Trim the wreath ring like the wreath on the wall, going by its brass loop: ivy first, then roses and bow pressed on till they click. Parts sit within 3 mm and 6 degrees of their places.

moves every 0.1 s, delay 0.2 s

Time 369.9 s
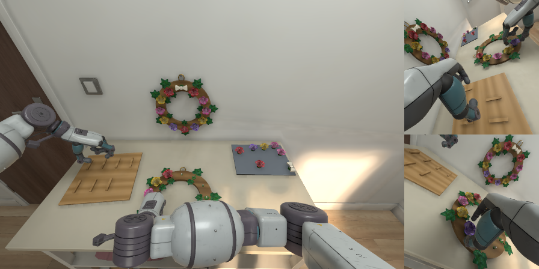C538 R461653325503599514503486599031t521522653i521594655m509554592e571621304 L391630374500600500407500464031t524477635i524407636m508445593e343576260 E500538

R517478517500497500500e522483510
R531480530500494500500e542476510
R542489540500491500500e558473504
R548497546500490501500e567474497
R550500549500490501500e567472493
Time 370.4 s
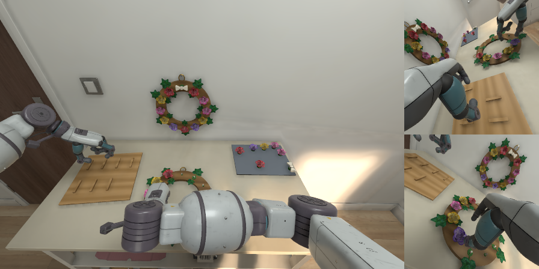C538 R467645331503599514499486599032t521522653i521594655m509554592e579615307 L391630375500600500407500464031t524477635i524407636m508445593e344576260 E500538

R550500549500490501500e564471489
R549500549500490501500e559470486
R549500549500490501500e554470485
R550501549500490501500e548471484
R550501549500490501500e543472484
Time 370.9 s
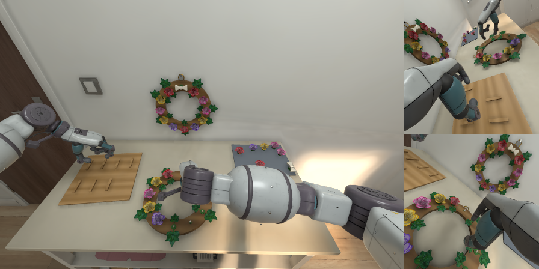C538 R490644355500599514482487597032t521522653i521594655m509554592e610601304 L390630374500600500407500464031t524477635i524407636m508445593e343576260 E500538

R550500550500490501500e537473486
R550500550500490501500e531474488
R550500550500490501500e526475490
R550500550500490501500e521475493
R550502549500490501500e516477496
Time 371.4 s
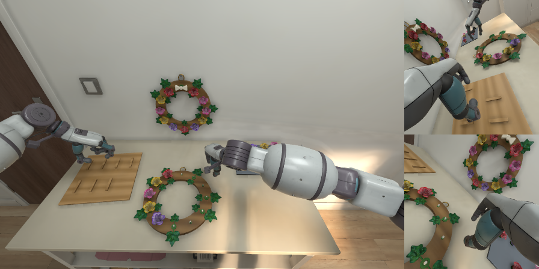C538 R515644379497599513465487593032t521522653i521594655m509554592e630587298 L390630374500600499407500464031t524477635i524407636m508445593e343576260 E500538

R550501549500491501500e511478500
R549499550500491501500
R547501546500491501500
R542501541500492501500
R532504531500494500500
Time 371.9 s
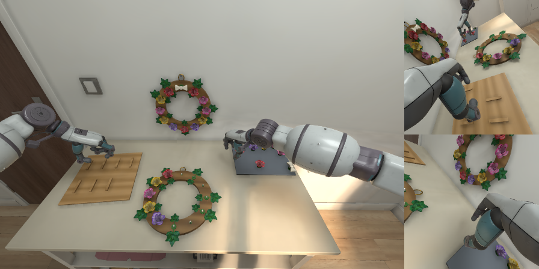C538 R539645404494599511450488585032t521522653i521594655m509554592e637575297 L390630374500600500407500464031t524477635i524407636m508445593e343576260 E500538

R520505521501496500500
R510506510
R503503503500499500500
hold
R499500500
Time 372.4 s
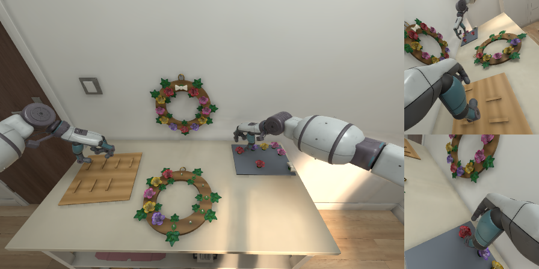C538 R554647418492599510442487580032t521522653i521594655m509554592e635573299 L390630374500600499407500464031t524477635i524407636m508445593e343576260 E500538

R500501500
R500502500t501501500
R500505500i500499500
R499510501500501500500
R499517501e496504502
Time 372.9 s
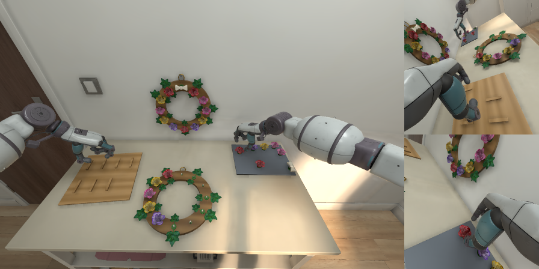C538 R554647418492599510441487580032t521522653i521594655m509554592e635573300 L391630374500600500407500464031t524477635i524407636m508445593e343576260 E500538

R499521501i500499500
R501520501500501499500
R500515500
R500508500
hold
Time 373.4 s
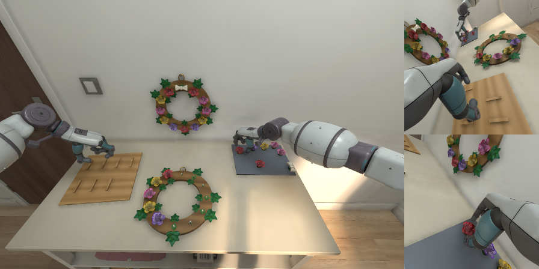C538 R554655419493599510442488581030t522523653i522593655m509554592e633576301 L391630374500600499407500464031t524477635i524407636m508445593e343576260 E500538

hold
hold
Rt500503500i501496500
Rt500506500i501495500
Rt500504500i501495500
Rt500503500i500495500
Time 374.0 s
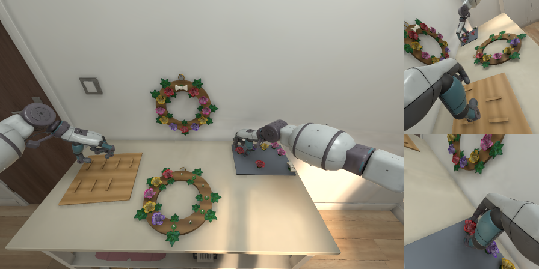C538 R554657419493599510442488581029t522523653i522592655m509554592e632577301 L391630374500600500407500464031t524477635i524407636m508445593e343576260 E500538

Rt500503500i500495500
hold
Rt500499500i500499500
Rt500499500m500500499
hold
Rt500502500i500498500m500500498
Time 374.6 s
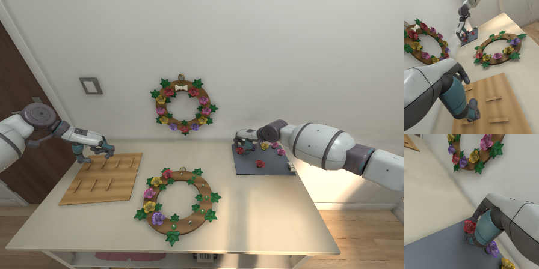C538 R554657419493599510442488581022t522527653i522586655m509554592e632577301 L391630374500600500407500464031t524477635i524407636m508445593e343576260 E500538

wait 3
R500493500
R499484499
R495470495
R489463486
R477468471500501500500e514486491
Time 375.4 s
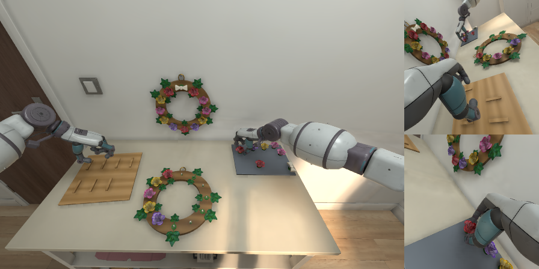C538 R554654419493599510443488581022t522528653i522585655m509554590e633576300 L391630374500600499407500464031t524477635i524407636m508445593e343576260 E500538

R466481456500502500500e513493489
R458493447500502500500e510503488
R457499446500502500500e507510489
R457500446499502500500e503512492
R458501446499502500500e500514494
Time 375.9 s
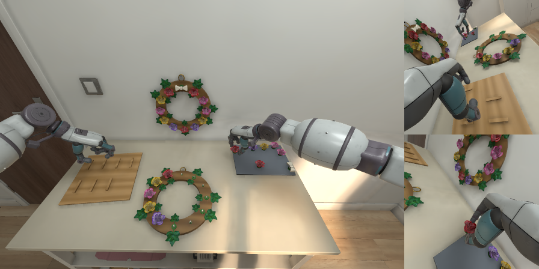C538 R541642403494599511444487582021t522528653i522585655m509554590e639572296 L391630375500600500407500464031t524477635i524407636m508445593e343576260 E500538

R457499446e496515497
R457501445499501500500e493518499
R457500446499502500500e490519502
R457501446500502500500t500502500i501498500e486520505
R457501446500502500500e482521507
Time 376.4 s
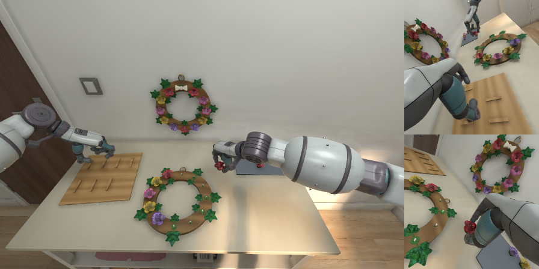C538 R520642375494599511447487584021t522528653i522585655m509554590e638580293 L390630374500600499407500464031t524477635i524407636m508445593e343576260 E500538

R457500446e478523509
R457500446499502500500i500498499e473525511
R457501445e468527512
R457500446500502500500e463528513
R458501446500502499500e458529513
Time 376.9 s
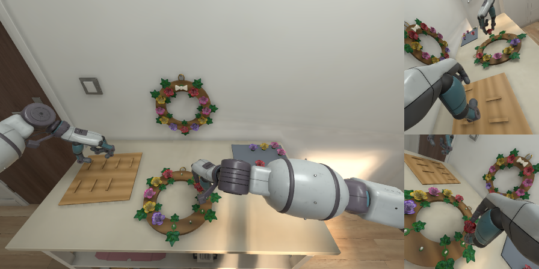C538 R498641348494599512450487586021t522528653i523584655m509554590e629591296 L390630374500600499407500464031t524477635i524407636m508445593e343576260 E500538

R462503452e458529511
R468506459499501499500e463526507
R480512474499501500500e476520501
R490513487e488512498
R497510497
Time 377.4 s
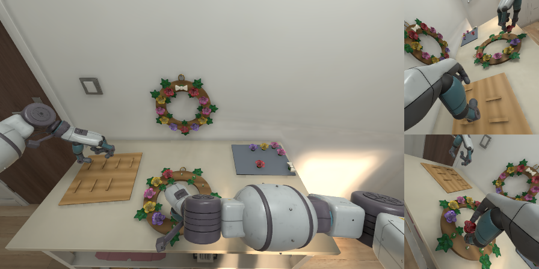C538 R479642323495599512453487587020t522528653i523584655m509554590e610605301 L391630374500600499407500464031t524477635i524407636m508445593e344576260 E500538

hold
hold
hold
R500506500
R499512500
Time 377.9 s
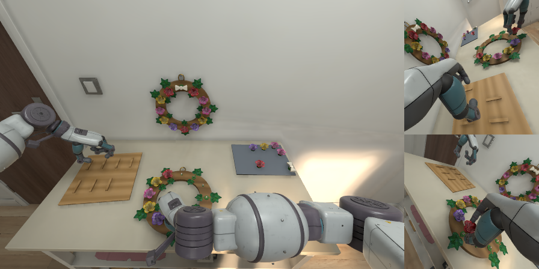C538 R476646319495599512453487588021t522528654i523584655m509554590e606609301 L390630374500600500407500464031t524477635i524407636m508445593e343576260 E500538

R500515500
R500511500501500500500
R500506500
hold
hold
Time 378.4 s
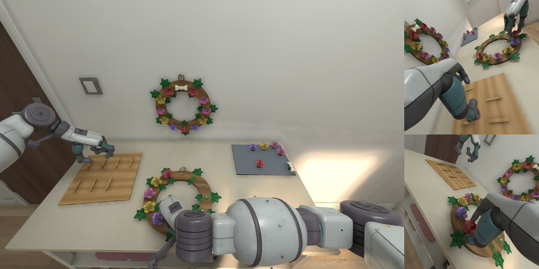C538 R476651319495599512453487587021t522528654i523585655m509554590e607611299 L390630374500600500407500464031t524477635i524407636m508445593e343576260 E500538

R500500500
hold
R500501501
hold
R500502502
R500503502
R500504501
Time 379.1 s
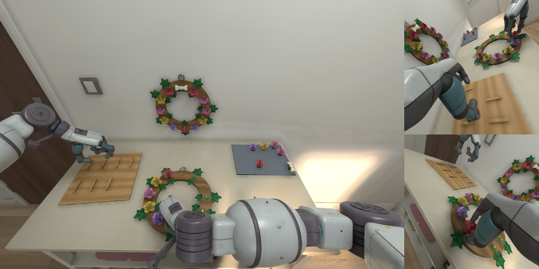C538 R476651319495599512453487587022t522528654i523585655m509554590e607611298 L390630374500600500407500464031t524477635i524407636m508445593e343576260 E500538

R500503500
R500502500
hold
hold
hold
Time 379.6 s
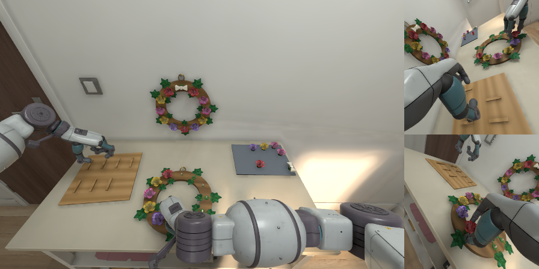C538 R476653320495599512453487587020t522529653i523584655m509554590e607612298 L391630374500600500407500464031t524477635i524407636m508445593e343576260 E500538

R500492500e499494506
R502483502e499489508
R509473511e507482509
R518469523499500499500e517475508
R530477538e530470502
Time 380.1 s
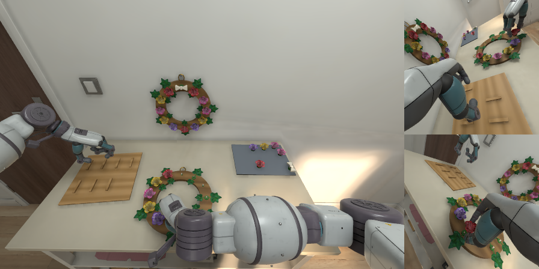C538 R476649320495599512453487587019t522529653i523583654m509554590e607610300 L391630374500600500407500464031t524477635i524407636m508445593e343576260 E500538

R539488551e539469494
R545499557e543471488
R546500557e539472487
R545500557e534473487
R545500556e529475488
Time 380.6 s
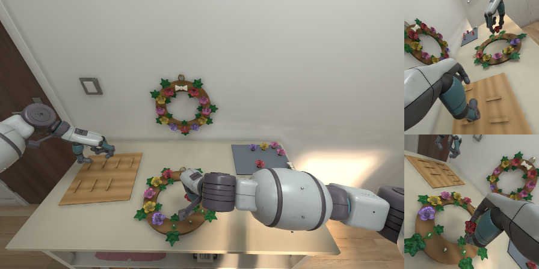C538 R493641343496599511453488588019t522529653i523583654m509554590e621596299 L390630374500600500407500464031t524477635i524407636m508445593e343576260 E500538

R545500557e524477490
R545500557e520480493
R544500557e515481495
R545501556e512483497
R544499557e508484499
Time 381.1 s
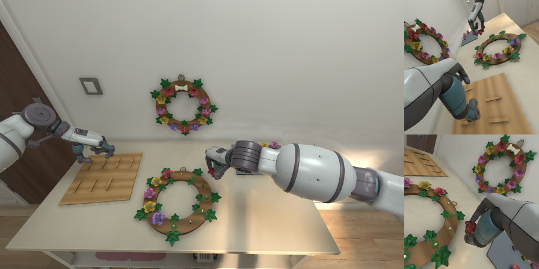C538 R516641372496599511453488588019t522529653i523583654m509554590e635583295 L390630374500600500407500464031t524477635i524407636m508445593e343576260 E500538

R545501556e505486502
R544500557e501487505
R545502557e498488507
R543506556e494492510
R540513552e490497511
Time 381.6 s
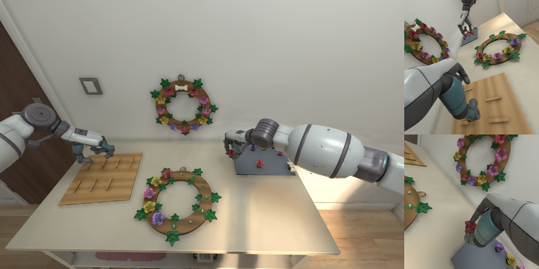C538 R538642400496599511453488588019t522529653i523583654m509554590e638575295 L390630374500600500407500464031t524477635i524407636m508445593e343576260 E500538

R529531536501500500500e488508509
R517541521
R506541506
R501528501
R498513499
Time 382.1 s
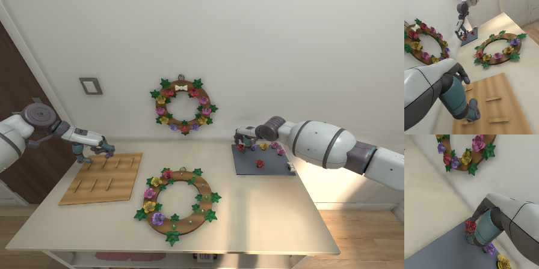C538 R553655419495599511453488587019t522529653i523583654m509554590e633576300 L390630374500600499407499464031t524477635i524407636m508445593e343576260 E500538

R499506499
hold
hold
hold
Rt500499500i499501500
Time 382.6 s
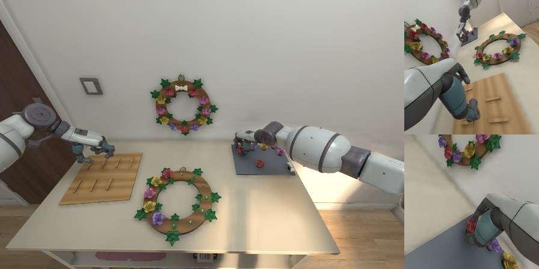C537 R553659420495599511453488587018t521530653i523583654m509554590e631579301 L391630375500600500407500464031t524477635i524407636m508445593e343576260 E500538

Rt500496500i499506500m500500501
Rt500491500i498511500m500500502
Rt500490500i499511500
Rt500489500
Rt501489501i500503500
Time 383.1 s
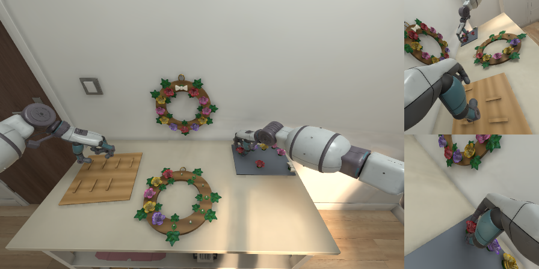C538 R553659420495599512453488587024t521528653i522591655m509554592e631579301 L391630374500600500407500464031t524477635i524407636m508445593e343576260 E500538

R501504498t501490501
Rt501490501
R501502498t501490501
R501497498
R500490499
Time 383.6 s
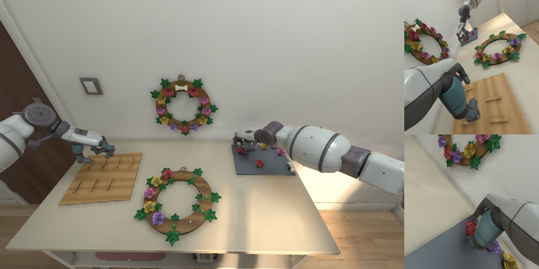C538 R553658420495599512453488587033t522521653i522596654m509554592e631579301 L391630374500600500407500464031t524477635i524407636m508445593e343576260 E500538

R500482500t500498500
R499479500t500504500
R499483499t499506500
R500490499e502492501
R500495500
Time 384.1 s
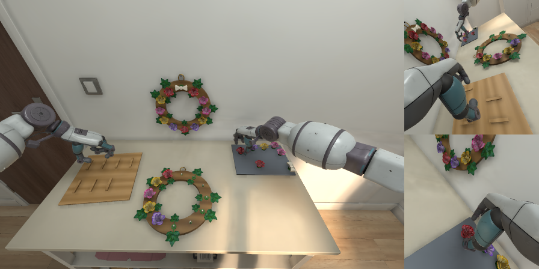C538 R553652420495599512453487587039t522516654i522596654m509554592e633577300 L390630374500600500407500464031t524477635i524407636m508445593e343576260 E500538

hold
hold
hold
R500494500
R500489500
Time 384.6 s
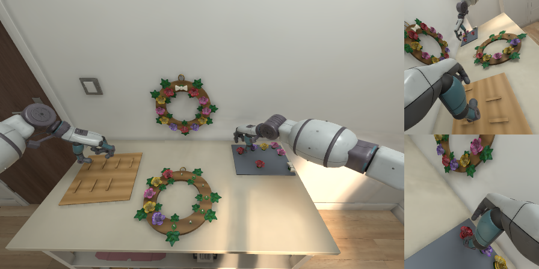C538 R553650420495599512453488587035t521519654i522596654m509554592e633575300 L391630374500600499407500464031t524477635i524407636m508445593e343576260 E500538

R500485500
R500487500
R500492500
hold
hold
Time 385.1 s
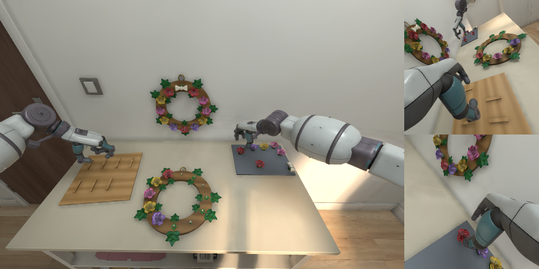C538 R553644420495599512453487587035t521519654i522596654m509554592e634573300 L390630375500600500407500464031t524477635i524407636m508445593e343576260 E500538

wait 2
R502506499500501500500t500503499i500497500
R503514498500501501500t500501499i500499500
R505523496500502501500i500499500m500500499
R505526497500502501500t500501500i500499500m500500501
R503524498t500501500m500501500
